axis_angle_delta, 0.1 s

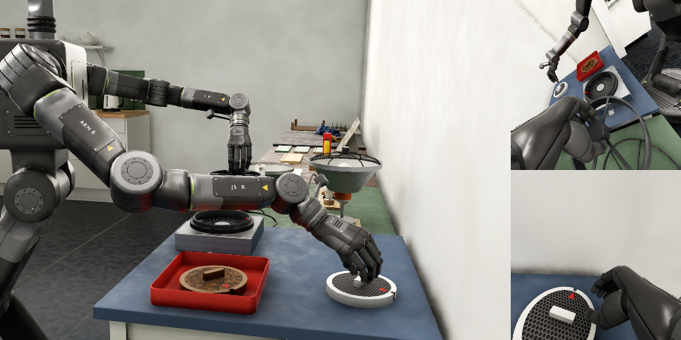R 692 -391 76, 39 10 -91, 65 -73 20, 28, tips 15 25 125, 21 69 126, 4 68 125, -12 69 121, -28 71 109. L 496 253 169, 0 0 -100, 14 99 0, 34, tips 15 -22 124, 21 -70 125, 4 -72 125, -13 -65 121, -28 -67 109. Base. Camera 316 -1291 461, 16 97 -19, 99 -16 2

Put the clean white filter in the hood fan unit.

right position: 0.9 2.5 -0.2; rotation: 0.38 0.92 0.00 0.6; gripper: 2.9; thumb: 0.0 0.0 0.0; ring: 0.0 0.1 0.0; little: 0.0 0.0 0.0
left position: 0.0 0.0 0.0; rotation: -0.95 -0.31 0.03 0.1; gripper: 1.9; thumb: 0.1 -1.9 -0.5; index: -0.1 1.1 -0.3; middle: 0.0 0.9 -0.3; ring: 0.0 -0.1 0.0; little: 0.0 0.0 0.0
base: 0.0 0.0 0.0
